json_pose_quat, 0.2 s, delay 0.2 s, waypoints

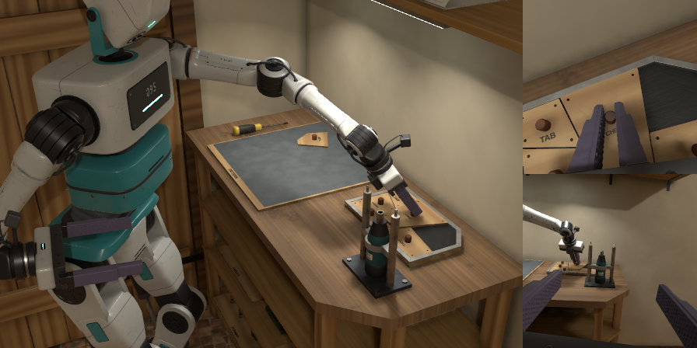R 264 -365 248, 81 58 -7, 58 -81 -6, 128. L 745 222 44, 52 26 -81, 44 -90 0, 15. Camera 802 -1203 925, -27 83 -49, 95 30 -3
{"right": {"position": [0.264, -0.365, 0.248], "rotation": [0.230, -0.702, -0.204, -0.642], "gripper": 0.128}, "left": {"position": [0.745, 0.222, 0.044], "rotation": [0.070, -0.927, -0.216, -0.297], "gripper": 0.015}}

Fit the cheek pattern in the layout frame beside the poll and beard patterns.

{"right": {"rotation": [0.232, -0.701, -0.207, -0.641]}, "left": {"position": [0.744, 0.222, 0.042], "rotation": [0.071, -0.927, -0.219, -0.297], "gripper": 0.000}}
